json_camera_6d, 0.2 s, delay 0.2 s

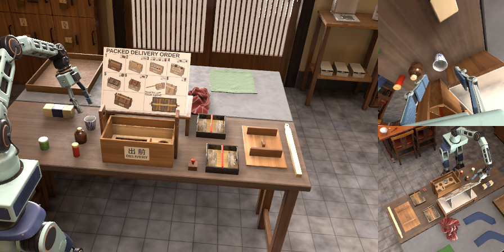R -513 -103 1836, 35 84 42, 33 -53 78, 80. Base. Camera 1931, 5 -82 -58
{"arm": {"position": [-0.513, -0.103, 1.836], "rotation": [-0.879, 0.135, 0.457, 0.326, -0.530, 0.783], "gripper": 0.080}, "base": [0.000, 0.000, 0.000]}

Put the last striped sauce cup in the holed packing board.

{"arm": {"position": [-0.512, -0.095, 1.841], "rotation": [-0.880, 0.131, 0.457, 0.326, -0.534, 0.781], "gripper": 0.080}, "base": [0.000, 0.000, 0.000]}
